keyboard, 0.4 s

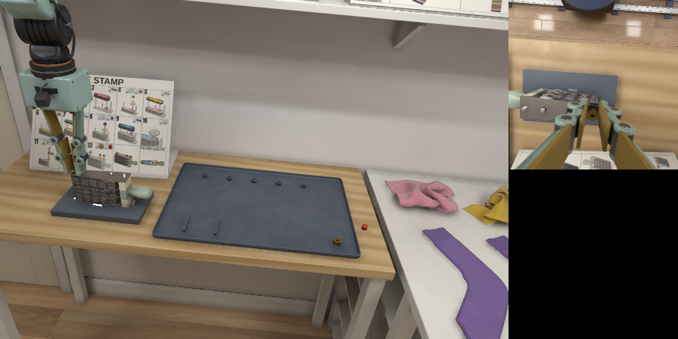R -420 512 818, 1 100 1, -99 1 13, 18. Base. Camera 644, 4 52 86, 100 -8 0

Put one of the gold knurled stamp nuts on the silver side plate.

> a5 w3 e35 x8
